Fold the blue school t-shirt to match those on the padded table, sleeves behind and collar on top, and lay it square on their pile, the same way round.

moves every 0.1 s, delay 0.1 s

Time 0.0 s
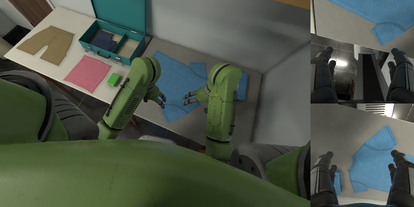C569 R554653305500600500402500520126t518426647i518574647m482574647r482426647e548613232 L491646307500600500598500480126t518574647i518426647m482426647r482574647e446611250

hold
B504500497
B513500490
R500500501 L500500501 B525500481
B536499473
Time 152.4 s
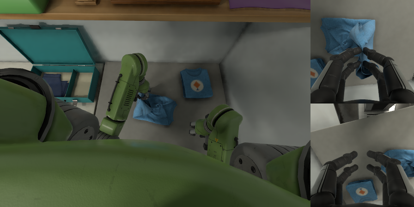C569 R551660271500600500402500520019t518482646i518518647m482518646r482482646e546619198 L479658320501600500402501521000t518507647i518491647m482491646r482507647e450620254

L489499498500497500500 B500500483
L490500498500497500500 B500500484
L490500498500497500500 B500500485
L491500497500497500500 B500500486
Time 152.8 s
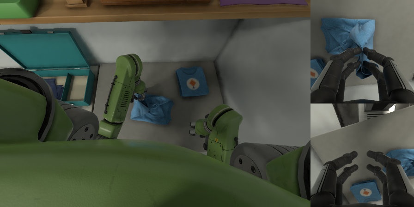C569 R551660271500600500402500520019t518482646i518518647m482518646r482482646e546619198 L475658320500600500401500516000t518507647i518491647m482491646r482507647e450620251

L492500497500497501500 B500500487
L492500498500497501500 B500500488
L493500498 B500500489
L494500498500498500500 B500500491
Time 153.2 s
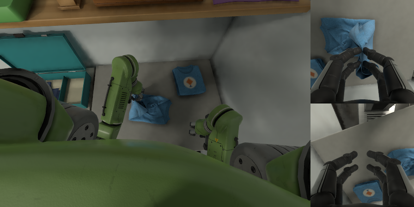C569 R551660271500600500402500520019t518482646i518518647m482518646r482482646e546619198 L471658319500600500401500512000t518507647i518491647m482491646r482507647e449620249

L495500498 B500500492
L496500499500499500500 B500500493
L497500499500499500500 B500500494
L497500499 B500500496
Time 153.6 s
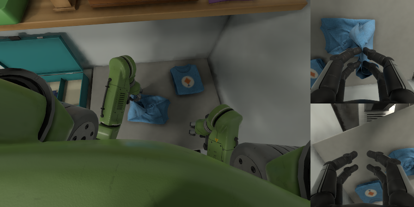C569 R551660271500600500402500520019t518482646i518518647m482518646r482482646e546619198 L469658318500600500401500510000t518507647i518491647m482491646r482507647e449620248

hold
B500500499
hold
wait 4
L504501499500500501500
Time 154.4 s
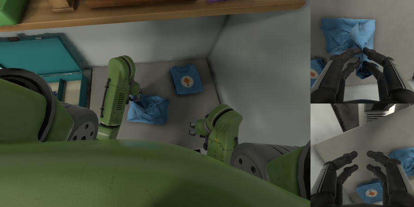C569 R551660271500600500402500520019t518482646i518518647m482518646r482482646e545619198 L468658318500600500400500510000t518507647i518491647m482491646r482507647e449620247

L509502499500500503500
L512502499501500504500
L513503499501500504500
L514504498500500504500
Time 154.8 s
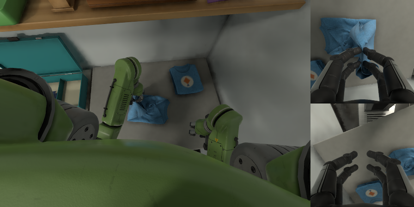C569 R551660271500600500402500520019t518482646i518518647m482518646r482482646e545619198 L472659317495600501401495510000t518507647i518491647m482491646r482507647e449620249

L514504499500500504500
L515505499501500505500
L516506498501500505500
L517507498501500505500
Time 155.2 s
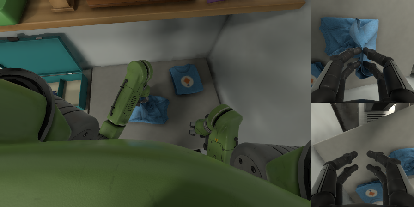C569 R551660271500600500402500520019t518482646i518518647m482518646r482482646e545619198 L478662317488599501401488510000t518507647i518491647m482491646r482507647e449621252

Re500501500 L517508498500500505500e504496509
Re500502500 L517509498500500506500e505493509
L516509498501500506500
L516510498501500506500
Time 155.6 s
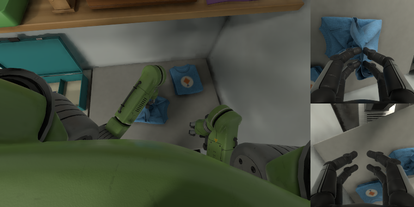C569 R551661271500600500402500520019t518482646i518518647m482518646r482482646e545621198 L485666316479598502403479510000t518507647i518492647m482491646r482507647e451621256

L516511499501501506500
L516512499501501506500
L515513498501500506500
L514514498500500506500i500537475m500536477
